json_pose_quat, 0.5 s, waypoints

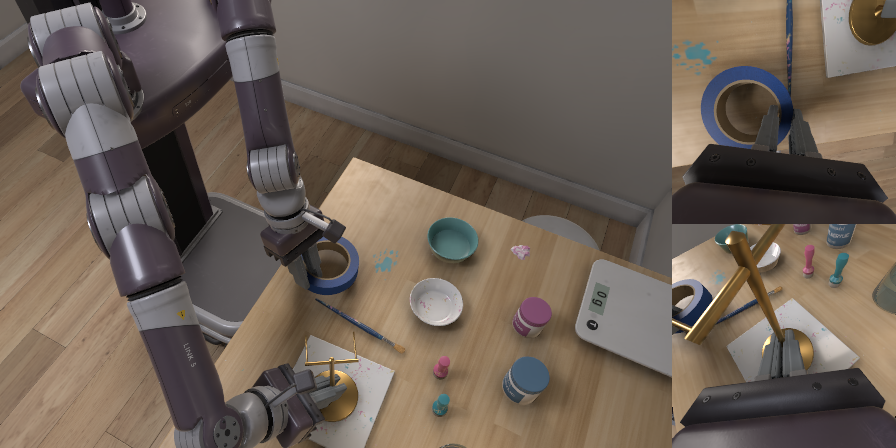R 566 -367 802, 37 69 -62, 88 -47 0, 7. L 439 -215 805, 27 -13 -95, -29 -96 5, 19. Camera 698 -604 1610, -27 51 -82, 89 46 0
{"right": {"position": [0.566, -0.367, 0.802], "rotation": [0.225, -0.771, -0.462, -0.376], "gripper": 0.007}, "left": {"position": [0.439, -0.215, 0.805], "rotation": [0.045, 0.978, -0.142, 0.146], "gripper": 0.019}}

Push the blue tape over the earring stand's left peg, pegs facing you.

{"right": {"rotation": [0.224, -0.771, -0.462, -0.376], "gripper": 0.000}, "left": {"position": [0.460, -0.228, 0.841], "rotation": [0.117, 0.979, 0.004, 0.167], "gripper": 0.000}}
